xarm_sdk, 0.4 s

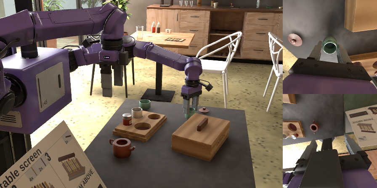R 441 -160 327, 0 0 -100, 0 -100 0, 94. L 643 353 57, 0 0 -100, -56 -83 -1, 50. Base. Camera 755 -1037 657, -23 91 -36, 97 25 1
right.set_servo_cartesian([441.3, -160.1, 326.7, -180.0, 0.1, 0.0])
right.set_gripper_position(850)
left.set_servo_cartesian([642.6, 352.7, 56.8, -179.7, -0.1, -34.4])
left.set_gripper_position(451)
base.move(0.0, 0.0, 0.0)

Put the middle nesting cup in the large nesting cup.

right.set_servo_cartesian([440.1, -159.9, 327.3, -180.0, 0.0, 0.0])
left.set_servo_cartesian([549.8, 388.4, 84.9, -179.9, 0.0, -34.3])
left.set_gripper_position(361)
